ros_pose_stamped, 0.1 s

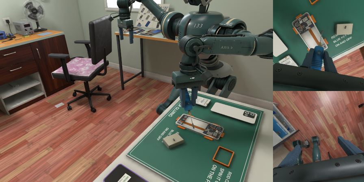R 398 -251 193, 0 0 -100, 0 -100 0, 110. L 511 384 102, 3 8 -100, 92 -40 -1, 29. Base. Camera 967 781 492, -45 -75 -49, -84 54 -5
right_pose: {position: {x: 0.3982, y: -0.2513, z: 0.1929}, orientation: {x: -1.000, y: 0.000, z: -0.001, w: 0.000}}
right_gripper: {position: 0.1100}
left_pose: {position: {x: 0.5113, y: 0.3837, z: 0.1022}, orientation: {x: -0.836, y: -0.547, z: -0.033, w: 0.027}}
left_gripper: {position: 0.0291}
base: {forward: 0.0000, left: 0.0000, turn_left: 0.000}

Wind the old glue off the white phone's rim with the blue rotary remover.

right_pose: {position: {x: 0.3981, y: -0.2515, z: 0.1931}, orientation: {x: -1.000, y: 0.001, z: -0.001, w: 0.001}}
left_pose: {position: {x: 0.5580, y: 0.3744, z: 0.1032}, orientation: {x: -0.836, y: -0.547, z: -0.038, w: 0.025}}
left_gripper: {position: 0.0000}
base: {forward: -0.0001, left: 0.0000, turn_left: 0.000}
